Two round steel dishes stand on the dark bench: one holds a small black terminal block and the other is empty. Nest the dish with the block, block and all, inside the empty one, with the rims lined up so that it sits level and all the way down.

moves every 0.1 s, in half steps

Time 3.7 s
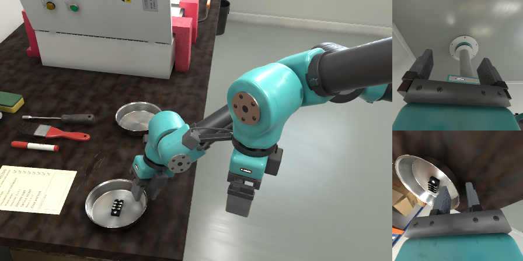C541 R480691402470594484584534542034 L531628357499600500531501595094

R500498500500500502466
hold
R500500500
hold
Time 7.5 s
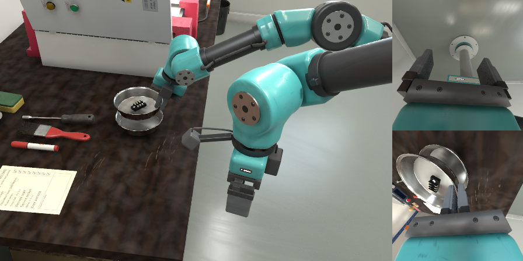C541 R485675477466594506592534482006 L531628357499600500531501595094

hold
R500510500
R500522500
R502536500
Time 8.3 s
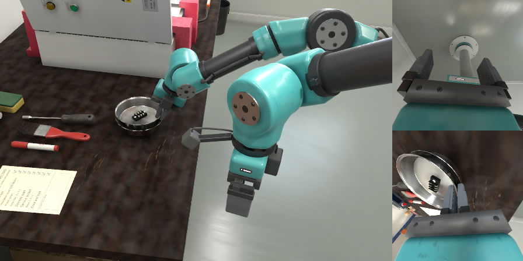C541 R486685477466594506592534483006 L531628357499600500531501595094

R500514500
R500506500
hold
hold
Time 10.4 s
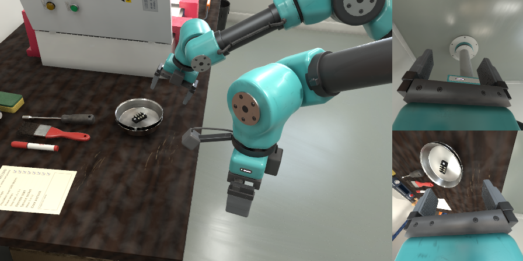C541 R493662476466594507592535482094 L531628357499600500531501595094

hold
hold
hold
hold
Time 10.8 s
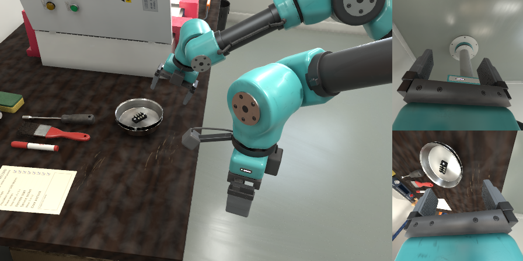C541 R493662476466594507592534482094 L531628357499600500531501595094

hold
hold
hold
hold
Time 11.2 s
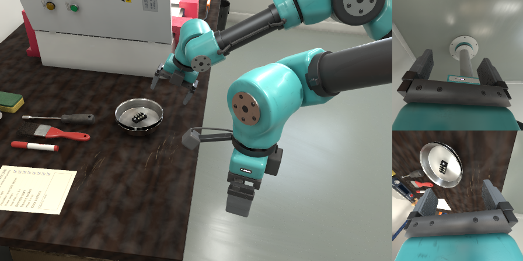C541 R493662476466594507592534482094 L531628357499600500531501595094

done
